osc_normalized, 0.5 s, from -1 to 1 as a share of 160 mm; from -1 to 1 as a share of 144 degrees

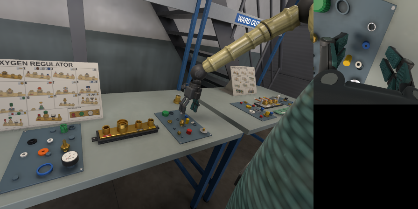R 626 -412 944, 0 1 -100, -20 -98 -1, 80. Camera 181 255 1334, 66 -60 -45, -61 -78 14

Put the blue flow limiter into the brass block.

[-0.001, 0.001, -0.014, 0.000, 0.000, 0.000, -0.42]
